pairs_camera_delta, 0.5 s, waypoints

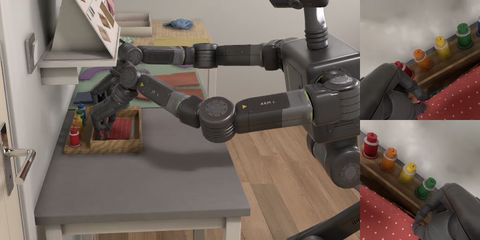R -260 -21 1780, 5 97 23, -97 10 -22, 0, tips 14 42 123, 17 54 124, 7 45 63, -10 43 56, -22 41 51. L -235 39 1631, 0 85 53, 100 -5 7, 0, tips 11 -43 124, 22 -50 125, 6 -45 63, -10 -43 56, -22 -42 51. Base. Camera 1478, 0 -93 -38

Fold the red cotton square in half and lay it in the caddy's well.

R: position x=-1 y=+1 z=+0 rotation rx=+0.2 ry=-0.2 rz=-0.3 thumb thumb_x=+2 thumb_y=+7 thumb_z=-3 index index_x=+1 index_y=-9 index_z=-3 middle middle_x=+0 middle_y=+0 middle_z=+0 ring ring_x=-1 ring_y=+0 ring_z=+1 little little_x=+1 little_y=+0 little_z=+0 | L: position x=-3 y=+1 z=+1 rotation rx=+0.1 ry=-0.1 rz=+0.0 thumb thumb_x=+5 thumb_y=-12 thumb_z=-4 index index_x=-3 index_y=+12 index_z=-5 middle middle_x=+0 middle_y=+0 middle_z=+1 ring ring_x=+0 ring_y=+1 ring_z=+1 little little_x=+1 little_y=+0 little_z=+0 | base forward=+0 left=+0 turn_left=+0.0
